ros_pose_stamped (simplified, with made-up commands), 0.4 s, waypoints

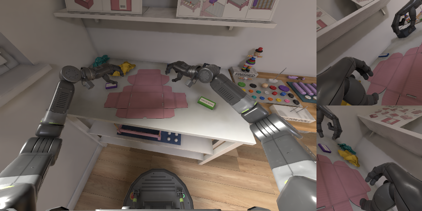R 652 -74 119, 38 38 -84, 60 59 54, 40, tips 15 19 124, 24 74 125, 6 74 125, -10 40 66, -21 39 59. L 634 232 117, 36 -36 -86, -63 58 -51, 40, tips 15 -19 124, 24 -75 125, 6 -74 125, -10 -40 67, -22 -39 59. Base. Head 0 46. Camera 132 1 514, 61 0 -79, 0 -100 0
right_pose: {position: {x: 0.6520, y: -0.0739, z: 0.1195}, orientation: {x: 0.368, y: 0.886, z: 0.260, w: 0.106}}
right_gripper: {position: 0.0397}
right_thumb: {thumb_x: 0.0151, thumb_y: 0.0190, thumb_z: 0.1242}
right_index: {index_x: 0.0235, index_y: 0.0738, index_z: 0.1254}
right_middle: {middle_x: 0.0060, middle_y: 0.0738, middle_z: 0.1253}
right_ring: {ring_x: -0.0097, ring_y: 0.0401, ring_z: 0.0660}
right_little: {little_x: -0.0213, little_y: 0.0389, little_z: 0.0594}
left_pose: {position: {x: 0.6339, y: 0.2319, z: 0.1173}, orientation: {x: -0.385, y: 0.884, z: -0.245, w: 0.098}}
left_gripper: {position: 0.0401}
left_thumb: {thumb_x: 0.0151, thumb_y: -0.0193, thumb_z: 0.1241}
left_index: {index_x: 0.0239, index_y: -0.0745, index_z: 0.1252}
left_middle: {middle_x: 0.0061, middle_y: -0.0742, middle_z: 0.1254}
left_ring: {ring_x: -0.0100, ring_y: -0.0400, ring_z: 0.0666}
left_little: {little_x: -0.0216, little_y: -0.0387, little_z: 0.0594}
base: {forward: 0.0000, left: 0.0000, turn_left: 0.000}
head: {pan: -0.001, tilt: 0.798}

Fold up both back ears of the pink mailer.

right_pose: {position: {x: 0.6652, y: -0.0973, z: 0.0715}, orientation: {x: 0.368, y: 0.886, z: 0.260, w: 0.106}}
right_gripper: {position: 0.0398}
right_thumb: {thumb_x: 0.0152, thumb_y: 0.0182, thumb_z: 0.1243}
right_index: {index_x: 0.0236, index_y: 0.0736, index_z: 0.1255}
right_middle: {middle_x: 0.0060, middle_y: 0.0740, middle_z: 0.1254}
right_ring: {ring_x: -0.0098, ring_y: 0.0404, ring_z: 0.0660}
right_little: {little_x: -0.0208, little_y: 0.0389, little_z: 0.0589}
left_pose: {position: {x: 0.6670, y: 0.2458, z: 0.0714}, orientation: {x: -0.365, y: 0.887, z: -0.262, w: 0.108}}
left_gripper: {position: 0.0398}
left_thumb: {thumb_x: 0.0152, thumb_y: -0.0191, thumb_z: 0.1241}
left_middle: {middle_x: 0.0061, middle_y: -0.0741, middle_z: 0.1259}
left_ring: {ring_x: -0.0100, ring_y: -0.0400, ring_z: 0.0667}
left_little: {little_x: -0.0213, little_y: -0.0385, little_z: 0.0601}
